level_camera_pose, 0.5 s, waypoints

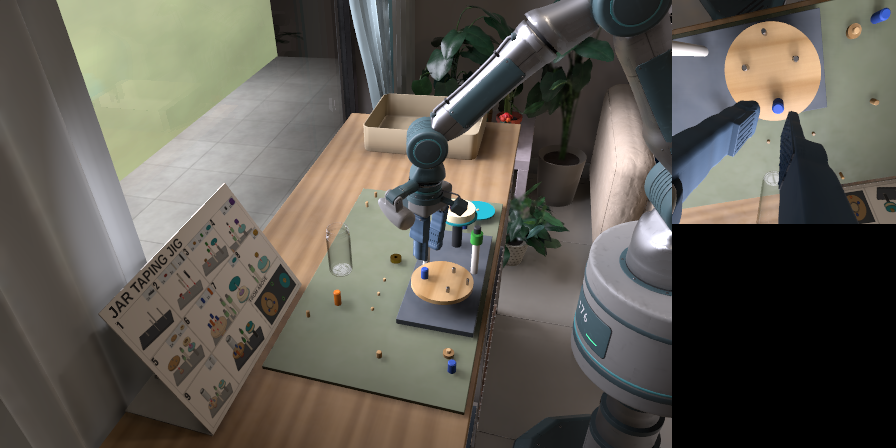R 123 708 906, -2 100 -1, -73 -3 -69, 26. Base. Camera 856, -4 57 82, 100 8 0
R531677477498600499427497431026 B500500500

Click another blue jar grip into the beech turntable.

R543669497498600498476498403026
